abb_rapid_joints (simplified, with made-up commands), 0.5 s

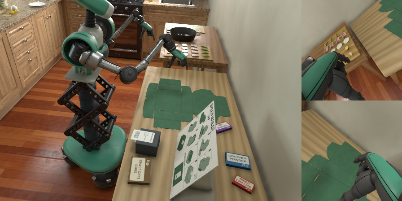R joints 68 4 -46 82 21 -97 45, 597 19 229, 0 0 -100, 100 0 0, 71, tips 15 -12 123, 15 104 124, 6 44 74, -10 40 66, -21 39 60. L joints -5 41 56 120 62 -102 -12, 337 513 220, 0 0 -100, -100 0 0, 71, tips 15 12 123, 15 -104 124, 6 -44 74, -10 -40 66, -21 -39 60. Torso joints 269. Base. Camera 518 -1400 935, -5 82 -57, 99 10 5
T_ROB_R: MoveAbsJ [67.8,4.1,-46.0,81.8,20.8,-96.8,44.9], v10, fine, tool0;
T_ROB_R: g_MoveTo 70.9;
T_ROB_R: Set_thumb [15.1,-12.1,123.1];
T_ROB_R: Set_index [15.2,104.0,124.1];
T_ROB_R: Set_middle [6.2,43.7,74.3];
T_ROB_R: Set_ring [-9.6,40.3,66.3];
T_ROB_R: Set_little [-21.1,38.8,59.7];
T_ROB_L: MoveAbsJ [-5.0,41.3,55.6,119.6,61.7,-101.9,-12.5], v10, fine, tool0;
T_ROB_L: g_MoveTo 70.9;
T_ROB_L: Set_thumb [15.1,12.1,123.1];
T_ROB_L: Set_index [15.0,-103.9,124.1];
T_ROB_L: Set_middle [6.0,-43.8,74.3];
T_ROB_L: Set_ring [-10.1,-40.1,66.3];
T_ROB_L: Set_little [-21.2,-39.1,59.8];
Set_torso [268.9];
Set_base [0.0,0.0,0.0];

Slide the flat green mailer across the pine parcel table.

T_ROB_R: MoveAbsJ [59.9,18.7,-44.3,86.7,25.8,-82.2,36.5], v300, fine, tool0;
T_ROB_R: g_MoveTo 44.9;
T_ROB_R: Set_thumb [15.1,2.6,124.6];
T_ROB_R: Set_index [15.3,83.6,114.3];
T_ROB_R: Set_middle [6.2,43.7,74.2];
T_ROB_R: Set_ring [-9.5,40.5,65.9];
T_ROB_R: Set_little [-21.0,38.8,59.7];
T_ROB_L: MoveAbsJ [-0.2,41.4,35.2,120.3,54.6,-90.1,-4.5], v300, fine, tool0;
T_ROB_L: g_MoveTo 45.1;
T_ROB_L: Set_thumb [15.0,-2.6,124.6];
T_ROB_L: Set_index [15.1,-83.5,114.3];
T_ROB_L: Set_middle [6.3,-43.9,74.8];
T_ROB_L: Set_ring [-10.8,-40.1,66.7];
T_ROB_L: Set_little [-21.8,-38.8,60.4];
Set_base [0.0,0.1,0.0];
